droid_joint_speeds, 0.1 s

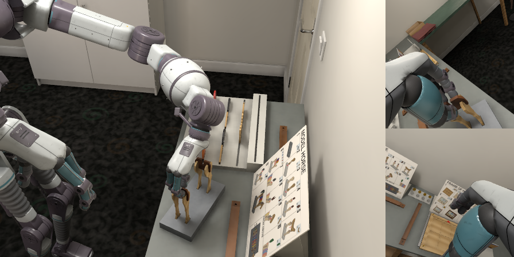R joints 79 78 -41 110 78 -86 28, 600 -478 532, 0 0 -100, 100 0 0, 119, tips 21 -14 152, 30 130 154, 6 130 155. L joints 76 18 -72 70 100 -69 -59, 718 -102 169, -1 -6 -100, 19 98 -6, 12, tips 21 -42 153, 34 -74 154, 8 -75 154. Torso joints 559. Base. Camera 1032 -919 1152, -24 72 -65, 95 30 -2

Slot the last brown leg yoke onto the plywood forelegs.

[0.00, 0.00, 0.00, 0.00, 0.00, 0.00, 0.00, 0.00, 0.000, 0.000, 0.000, 0.000, 0.000, 0.000, 0.000, 0.000, 0.000, 0.00, 0.00, 0.00, 0.00, 0.00, 0.00, 0.00, 0.85, 0.000, 0.000, 0.000, 0.000, 0.000, 0.000, 0.005, 0.012, -0.001, 0.000, 0.000, 0.000, 0.00]
